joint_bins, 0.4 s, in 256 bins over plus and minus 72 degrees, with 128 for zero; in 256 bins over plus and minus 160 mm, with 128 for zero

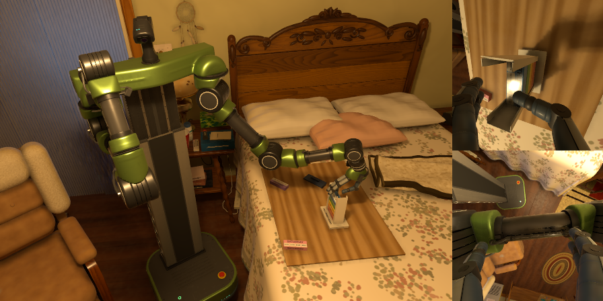R joints 0 79 129 0 111 0, 258 -220 1409, 0 0 -100, 100 0 0, 126, tips 0 -75 146, 12 74 147, -12 74 147. L joints 44 36 73 -8 -87 -161, 502 634 901, -13 -27 -96, 42 86 -30, 48, tips 0 -13 132, 12 -78 145, -12 -78 145. Torso joints 605. Base. Camera 1205 -311 1881, -74 38 -55, 49 87 -7

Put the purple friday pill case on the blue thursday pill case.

128 128 128 128 128 128 255 128 128 128 128 128 128 128 128 128 128 131 133 128 120 127 98 128 128 128 128 128 128 128 128 128 128 128 128 128
